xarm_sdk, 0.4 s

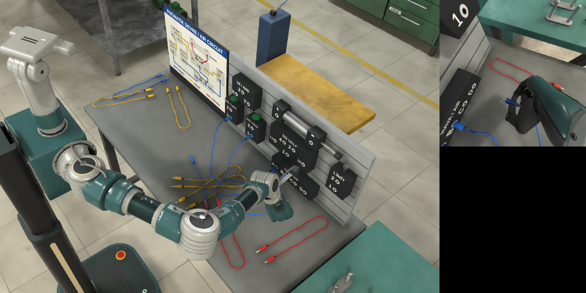R 588 -410 80, 42 46 -78, 1 -86 -50, 0, tips 18 35 106, 19 56 108, 7 45 63, -10 43 56, -21 42 51. Base. Camera -75 -921 1277, 41 53 -74, 79 -61 0
arm.set_servo_cartesian([587.9, -410.3, 80.3, -147.2, -21.4, -12.6])
arm.set_gripper_position(0)
arm.move_thumb(17.9, 35.5, 106.0)
arm.move_index(18.7, 55.5, 107.8)
arm.move_middle(6.7, 44.8, 62.7)
arm.move_ring(-10.1, 42.7, 55.9)
arm.move_little(-21.5, 41.9, 51.0)
base.move(0.0, 0.0, 0.0)

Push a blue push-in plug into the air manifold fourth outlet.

arm.set_servo_cartesian([646.4, -407.4, 54.2, -147.4, -21.7, -12.4])
arm.move_thumb(19.9, 53.5, 96.0)
arm.move_index(22.6, 37.5, 93.8)
arm.move_middle(6.8, 44.8, 62.6)
arm.move_ring(-10.8, 42.5, 55.9)
arm.move_little(-21.7, 41.9, 50.9)
base.move(0.0, 0.1, 0.0)
